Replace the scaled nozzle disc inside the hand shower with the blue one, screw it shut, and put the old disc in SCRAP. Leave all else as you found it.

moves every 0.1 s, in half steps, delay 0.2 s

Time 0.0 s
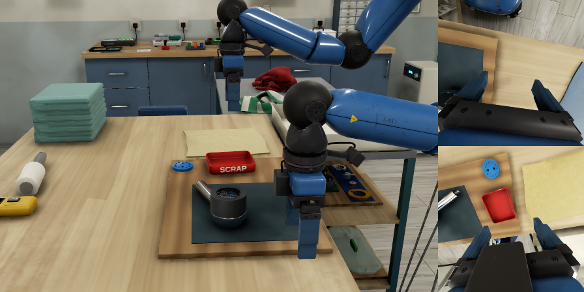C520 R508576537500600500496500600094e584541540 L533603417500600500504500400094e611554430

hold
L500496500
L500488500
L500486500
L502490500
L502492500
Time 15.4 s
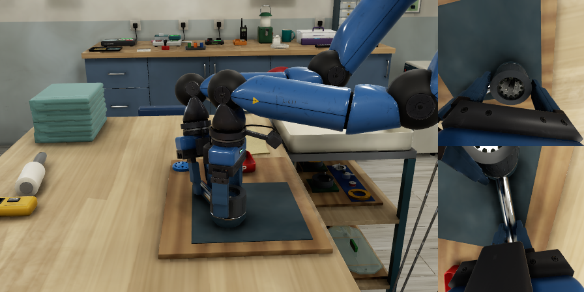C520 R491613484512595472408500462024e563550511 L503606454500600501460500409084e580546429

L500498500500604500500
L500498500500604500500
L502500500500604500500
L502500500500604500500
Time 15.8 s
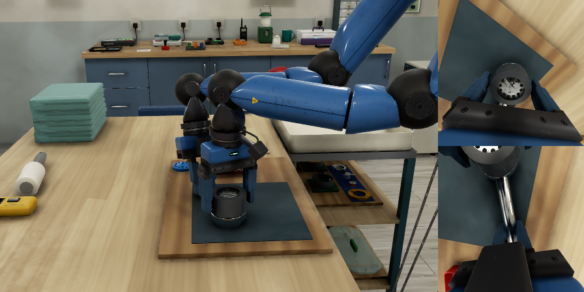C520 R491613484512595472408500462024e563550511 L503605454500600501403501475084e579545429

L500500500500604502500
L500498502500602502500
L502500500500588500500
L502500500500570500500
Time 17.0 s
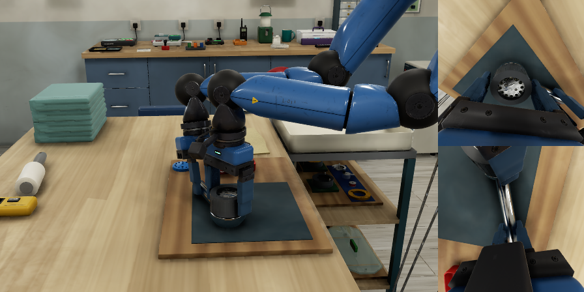C520 R491613484512595472408500462024e563550511 L503605454500600500436500577078e579545430

hold
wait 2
L500500500500472500500
L500500500500440500500
L500498500500416500500
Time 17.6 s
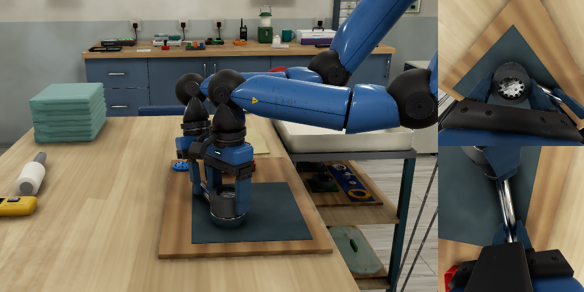C520 R491613484512595472408500462024e563550511 L503605454500600500429500571071e579545430

L500498500500402500500
L500500500500398500500
L500498500500396500500
L500498500498396500500
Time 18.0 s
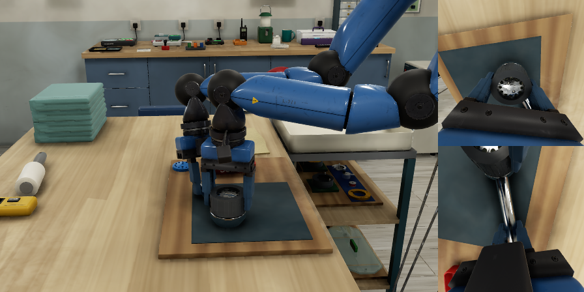C520 R491613484512595472408500462024e563550511 L503605454500600501402500518071e580545429

L500498500498396500500
L502498500500396500500
L502498500500396500500
L502500500500396500500
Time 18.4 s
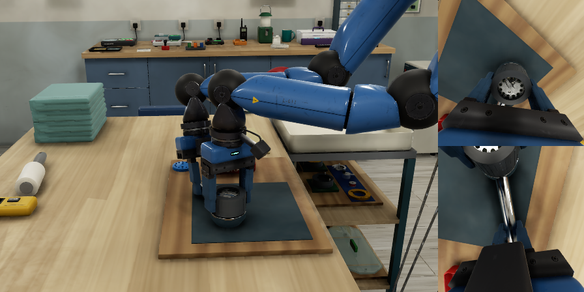C520 R491613484512595471408500462024e563550511 L503605454500600500418500442071e580545429

L500500500500396500500
L500500500500394500500
L500500500500396500500
L502498500500396500500
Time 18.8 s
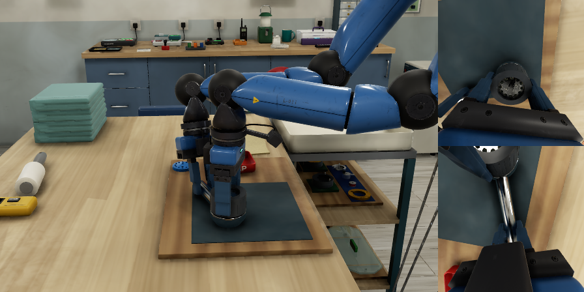C520 R491613484512595472408500462024e563550511 L503605454499600500495500400071e580546429

L502498500500396500500
L500498500500396500500
L500498500500396498500
L502498500500396498500
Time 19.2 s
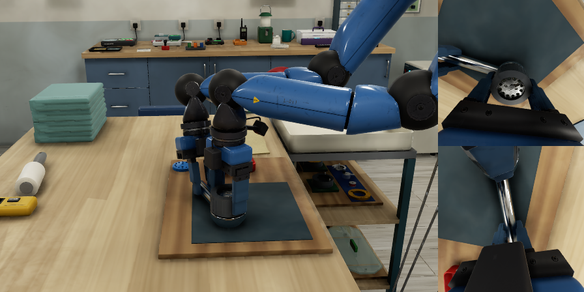C520 R491613484512595472408500461024e563550511 L503605454499600500567501426071e580546429

L502498500500396500500
L502500500500394500500
L502498500500394498500
L502498500500396498500
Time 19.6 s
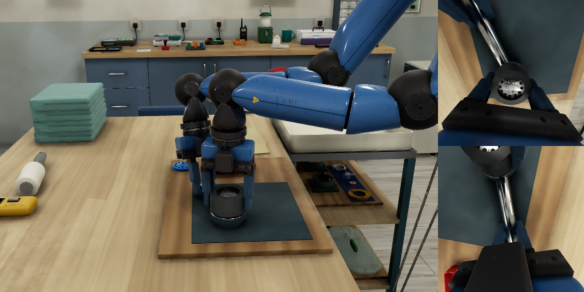C520 R491613484512595472408500461024e563549511 L503605454499600500600501497071e580546429

L500498500500398500500
L500498500500412500500
L502498502500430498513
L502498502500460498500
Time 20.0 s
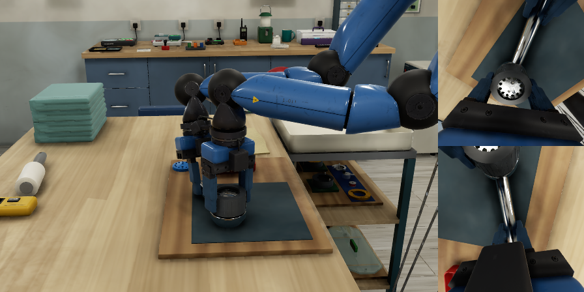C520 R491613484512595472408500462024e563549511 L503605454500600500575500566071e580546429

hold
L500500500500498500500
hold
hold
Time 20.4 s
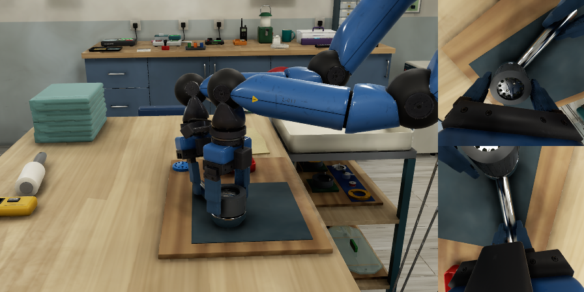C520 R491613484512595472408500461024e563550511 L503605454500600500562500578084e579545430

L502498500500506500500
L502498500500530500500
L500500500500558500500
L500500500500582500500
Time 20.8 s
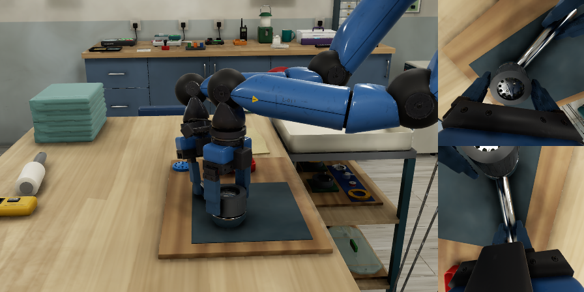C520 R491613484512595472408500462024e563550511 L503605454500600500566500575084e579545430

L500498500500596500500
L502498500500602500500
L502500500500604500500
L500500500500604500500
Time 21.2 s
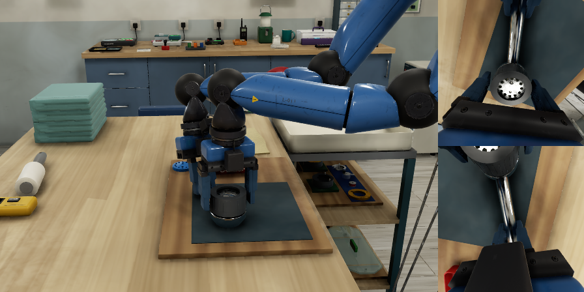C520 R491613484512595472408500462024e563550511 L503605454500600500598500521084e579545430

L500500500500604500500
L500498500500604500500
L502498500500604500500
L502498500500604500500
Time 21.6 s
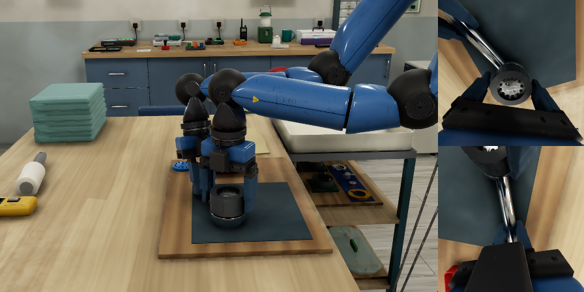C520 R491613484512595472408500462024e563550511 L503605454500600500583500444084e580545430

L500500500500604500500
L500500500500604500500
L500500500500604500500
L502500500500604500500
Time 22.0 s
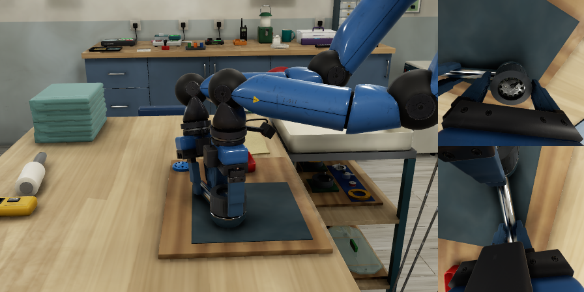C520 R491613484512595472408500462024e563550511 L503605454499600500508500400084e580546429

L502498500500604500500
L500498500500604500500
L500498500500604500500
L502500500498604500500
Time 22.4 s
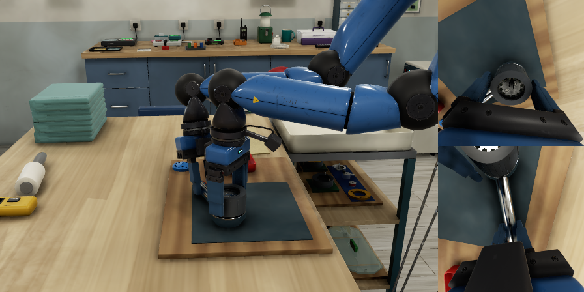C520 R491613484512595472408500462024e563550511 L503605454500600501434500425084e580546429

L502500500498604500500
L500500500500604500500
L500498500500604500500
L502498500500604500500
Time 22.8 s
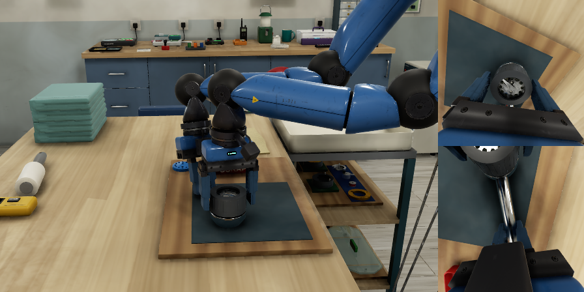C520 R491613484512595472408500462024e563550511 L503605454500600500400500495084e579545430

L502500500500602500500
L500500500500588500500
L500498500500570500500
L500498500500540500500
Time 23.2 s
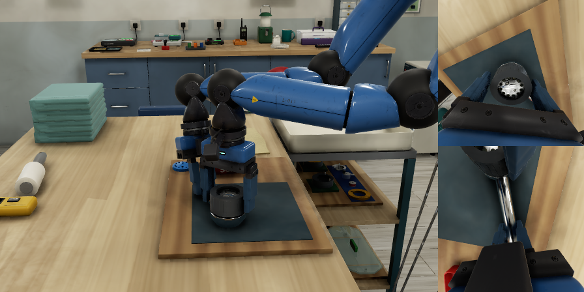C520 R491613484512595472408500462024e563550511 L503605454500600500419500558084e579545430

hold
hold
L502500500500500500475
hold
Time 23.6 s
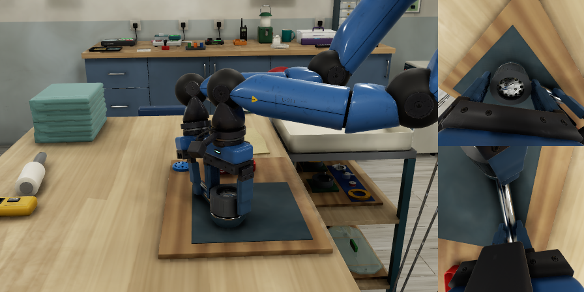C520 R491613484512595472408500462024e563550511 L503605454500600500436500577084e579545430

hold
L500498500
hold
hold
hold
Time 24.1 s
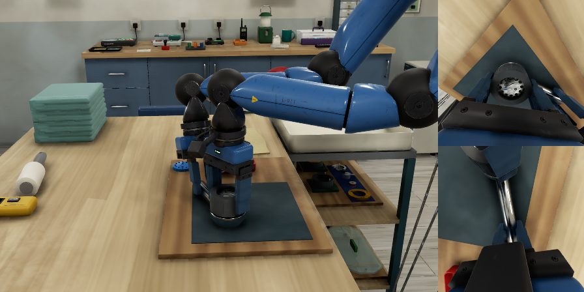C520 R491613484512595472408500462024e563550511 L503605454501600500436500577071e579545430

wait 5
L502498500500470500500
L502498500500438500500
L500498500500418500500
L500498500500404500500
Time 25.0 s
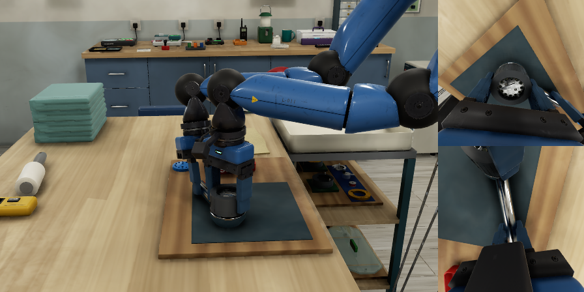C520 R491613484512595472408500461024e563550511 L503605454500600500420500560071e579545430

L500498500500396500500
L502498500500396500500
L502498498500396500500
L502498498500396500500
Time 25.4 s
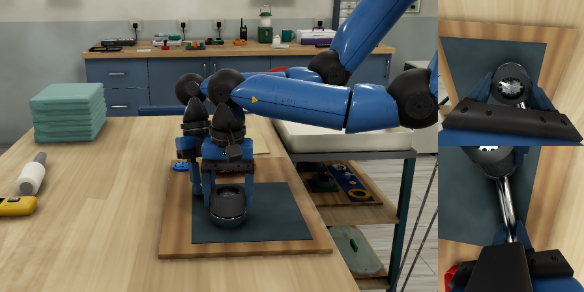C520 R491613484512595472408500462024e563550511 L503605454500600501400500498071e579545429

L500498500500396500500
L500498500498396500500
L502498500498396500500
L502498500500396500500
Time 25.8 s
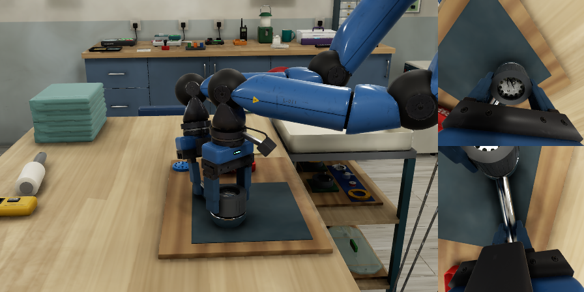C520 R491613484512595472408500462024e563550511 L503605454500600501431500427071e580546429

L502498500500396500500
L502498498500396498500
L502498498500396498500
L500498500500396498500
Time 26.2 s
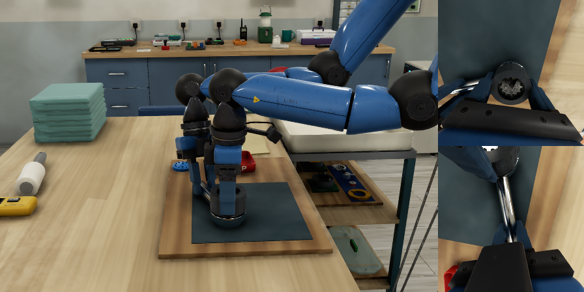C520 R491613484512595472408500461024e563550511 L503605454499600501514501401071e580546429

L502498500500396498500
L502498500498396498500
L502498500500394498500
L502498500500396500500
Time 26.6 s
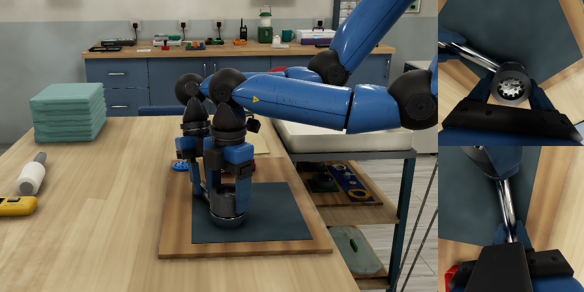C520 R491613484513595472408501461024e562549511 L503605454499600500574501433071e580546429

L502498500500396500500
L502498500500396498500
L502498500500396498500
L502498500500398500500
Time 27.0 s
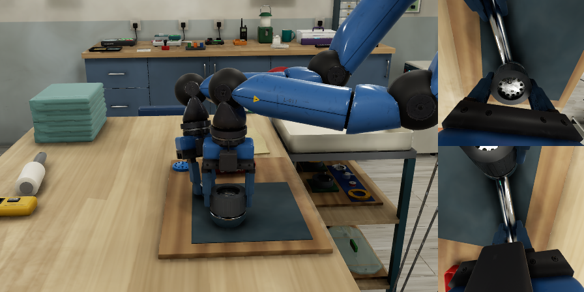C520 R491613484512595472408500461024e563549511 L503605454499600500600501507071e580546429

L502498500500410500500
L500498500500430500513
L500498500502460500500
hold
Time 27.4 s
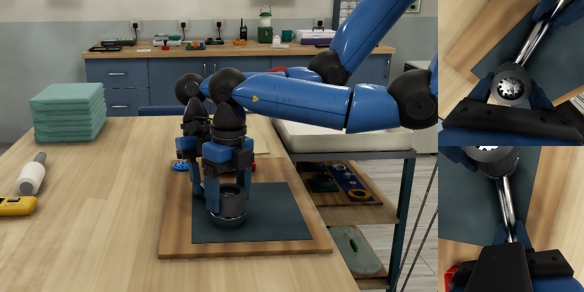C520 R491613484512595472408500461024e563549511 L503605454500600499571501571071e580546430

hold
L502498500500500498500
hold
L500500500500506500500
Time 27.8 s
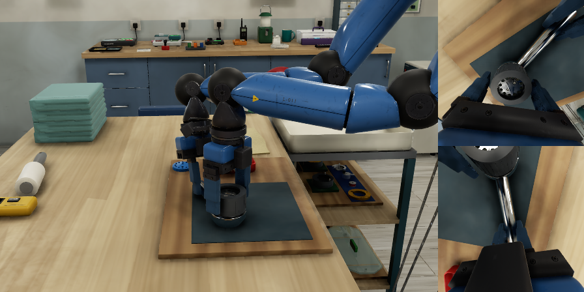C520 R491613484512595472408500462024e563550511 L503605454500600500562500578084e580545430

L500500500500530500500
L502498500500556500500
L502498500500580500500
L500500500500598500500
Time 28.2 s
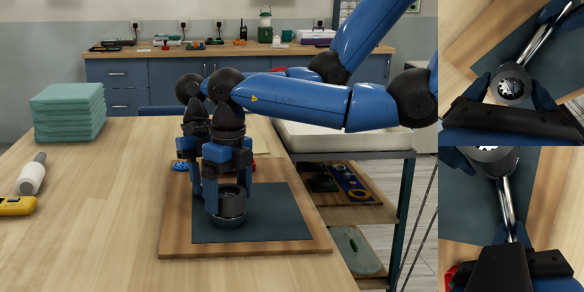C520 R491613484512595472408500462024e563550511 L503605454501600499574500568084e579545430

L500500500500604500500
L500498500500604500500
L502498500500604500500
L502500500500604500500
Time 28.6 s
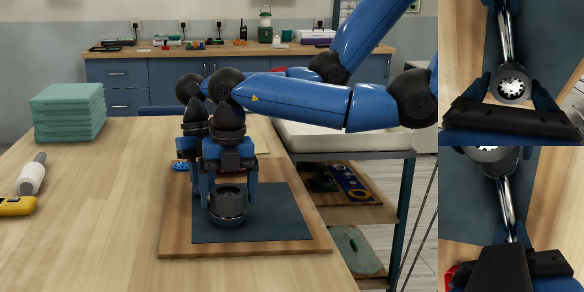C520 R491613484512595472408500462024e563550511 L503605454500600499600500501084e579545430

L500500500500604500500
L500500500500604500500
L500498500500604498500
L502500500500604498500
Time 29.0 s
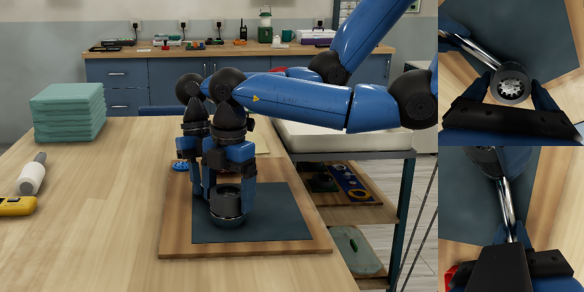C520 R491613484512595472408500462024e563550511 L503605454499600500570500429084e580546430

L502500500500604500500
L502500500500604500500
L500498500500604500500
L500498500500604500500
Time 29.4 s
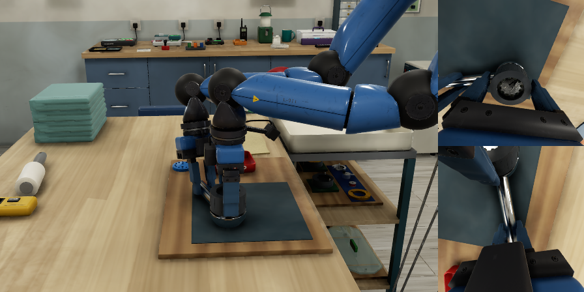C520 R491613484512595472408500462024e563550511 L503605454500600500498500400084e580546429

L500498500500604500500
L502500500500604500500
L502500500500604500500
L500500500500604500500
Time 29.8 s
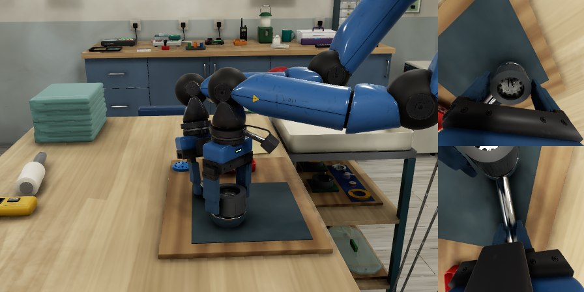C520 R491613484512595472408500462024e563550511 L503604454500600500427500432084e580546429

L500498500500604500500
L502498500500604500500
L502498500500604500500
L500500502500602500500
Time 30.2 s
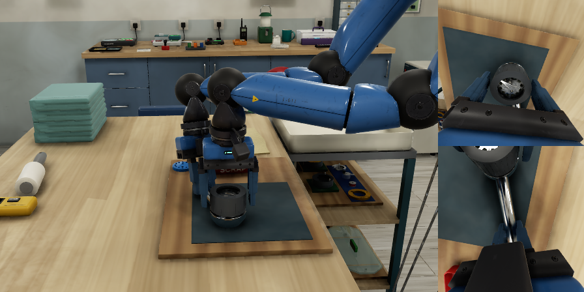C520 R491613484512595472408500462024e563550511 L503604454500600500400500505084e580545429

L500500502500588500500
L500498500500570500500
L500498500500540500500
hold
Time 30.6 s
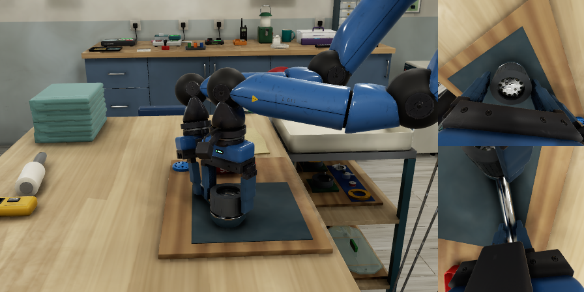C520 R491613484512595472408500462024e563550511 L503605454501600500431500573084e579545430

hold
L502500500500500500475
hold
hold
L500498500
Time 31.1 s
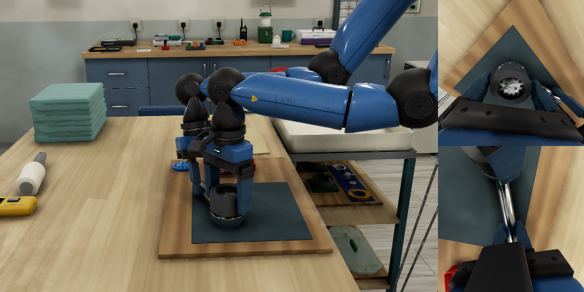C520 R491613484512595472408500462024e563550511 L503605454501600500436500577084e579545430

hold
hold
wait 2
L500498500500470500500
L500498500500440500500
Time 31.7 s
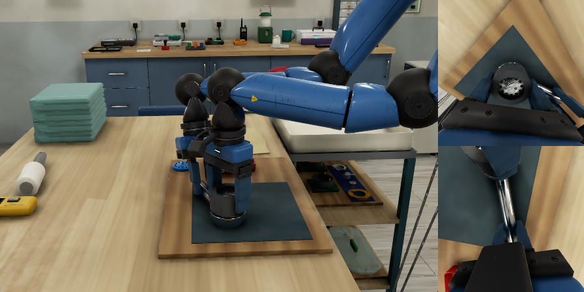C520 R491613484512595472408500462024e563550511 L503605454501600500436500577071e579545430

L502498500500418500500
L502498500500402500500
L502498500500396500500
L500498500500396500500
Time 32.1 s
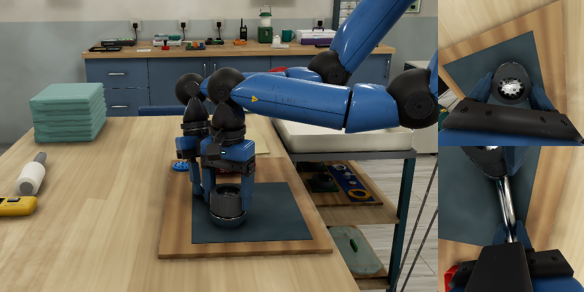C520 R491613484512595472408500461024e563550511 L503605454500600501404500528071e579545429

L500498500498396500500
L500498498498396500500
L502498500500396500500
L502498500500396500500
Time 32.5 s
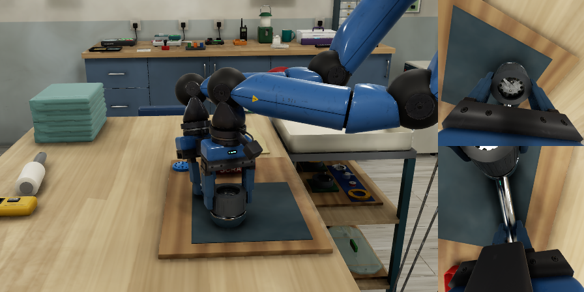C520 R491613484512595471408500462024e563550511 L503604454500600501413500451071e580545429

L502498500500396500500
L502498498500396500500
L502498498500396498500
L500498500500396498500
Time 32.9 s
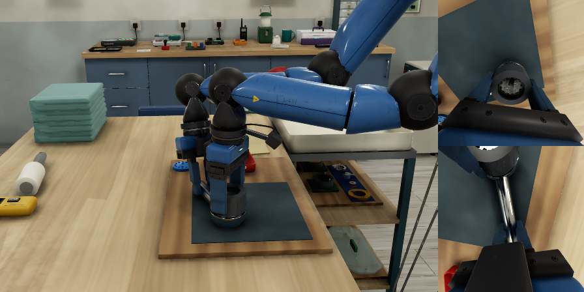C520 R491613484512595472408500461024e563550511 L503604454499600501475501403071e580546429

L500498500498396500500
L502498500498396500500
L502498500500396498500
L502498500500396498500
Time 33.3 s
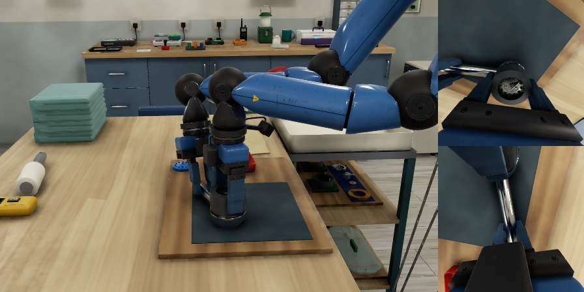C520 R491613484512595471408500462024e563550511 L503604454499600500551501414071e580546429

L502498500500394498500
L502498500500394500500
L502498500500396500500
L502498500500396498500
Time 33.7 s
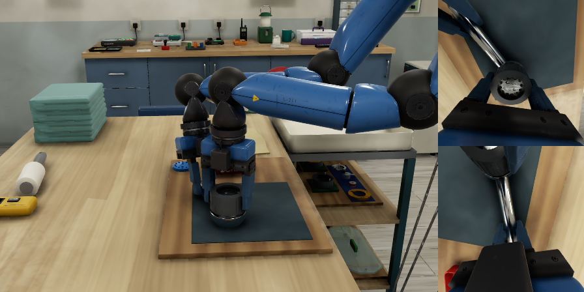C520 R491613484512595472408501462024e563549511 L503604454499600500595500468071e580546429

L502498500500396498500
L502498500500398500500
L502498500500412500500
L500498500500430500500
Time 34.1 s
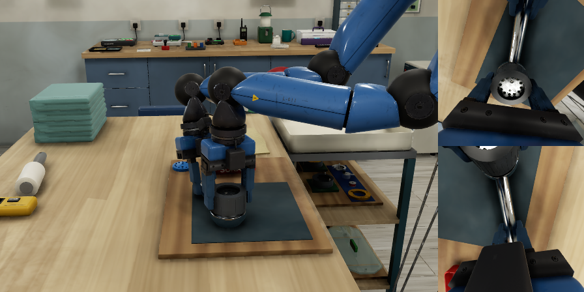C520 R491613484512595472408501461024e563549511 L503604454500600499589500545071e580545430

L500494500500460500500
L500490500
L500492500500498500500
hold
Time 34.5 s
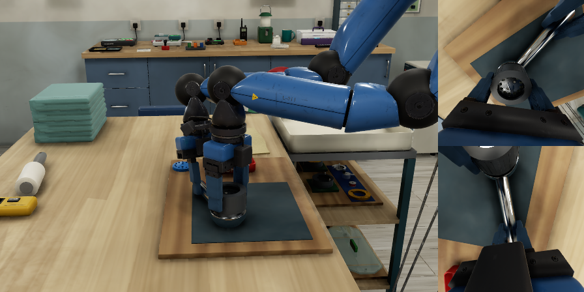C520 R491613484512595472408500462024e563550511 L503603454500600499562500578071e579545430

hold
L502488500
L502476500
L502468500
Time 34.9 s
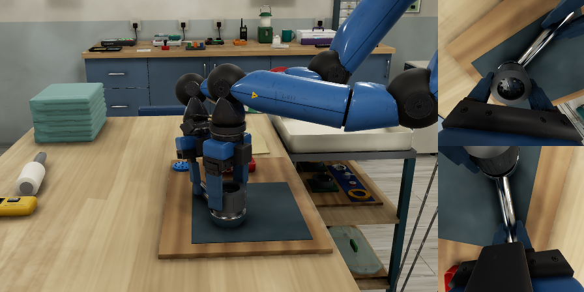C520 R491613484512595472408500461024e563550511 L503602454500600499562500578071e579545430

L502466502
L510468505
L525476508
L545488517
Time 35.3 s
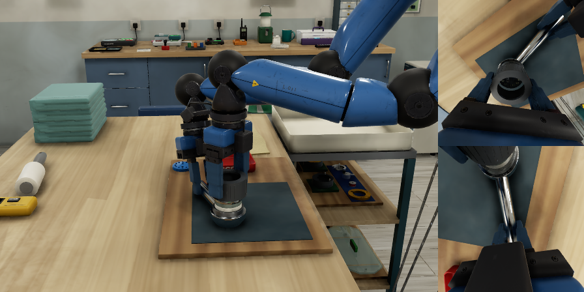C520 R491613484512595472408500461024e563550511 L504595454500600500562500578071e580546430

L564498524
L582502530
L588506532
L566528525
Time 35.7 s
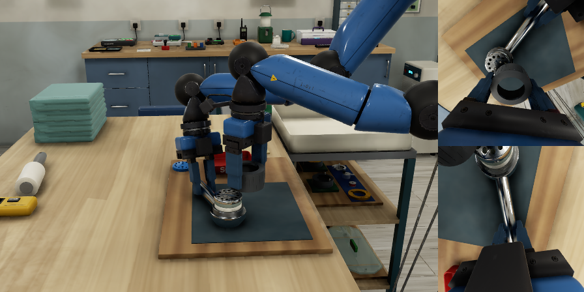C520 R491613484512595472408500461024e563550511 L515594458500600499562501578071e586550430

L539554515
L517564507
L506560502
L500544500
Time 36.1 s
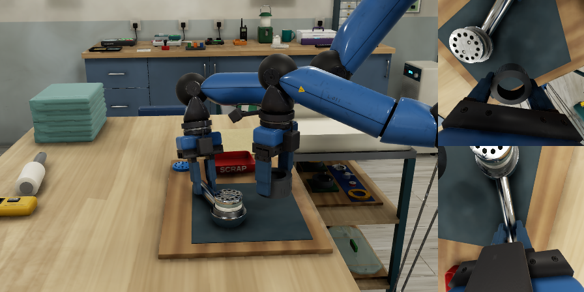C520 R491613484512595472408500462024e563550511 L528602463500600499562500578071e598557430

L500528500
L502518500
L502512500
L500506500
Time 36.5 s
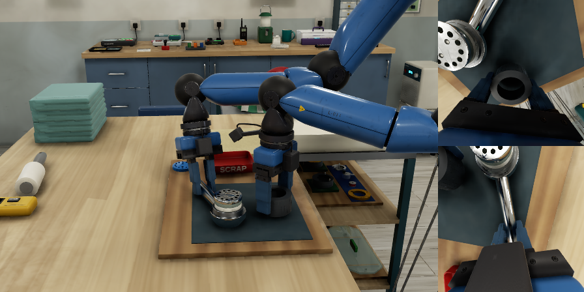C520 R491613484512595472408500462024e563550511 L528611463500600499562500578071e600558429

hold
hold
hold
L502498500500500500513
hold
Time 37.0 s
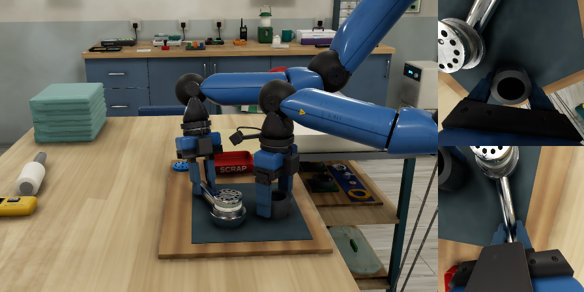C520 R491613484512595472408500462024e563550511 L528612463500600499562500578071e600558429

hold
hold
hold
L500488500
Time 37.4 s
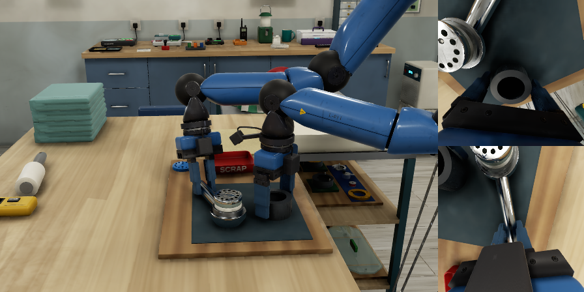C520 R491613484512595472408500462024e563550511 L528612463500600499562500578084e600558429

L500476500
L500464500
L502458500
L498456498
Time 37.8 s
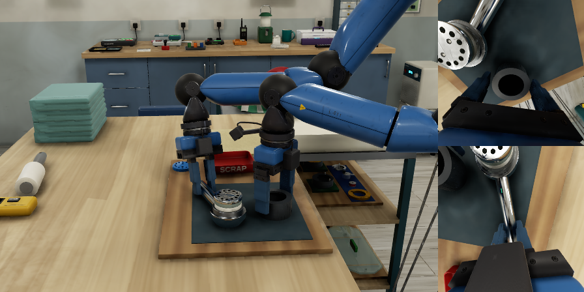C520 R491613484512595472408500462024e563550511 L528607463500600500562500578084e599558429

L490456497500500500497
L473460490
L455468483
L432474475
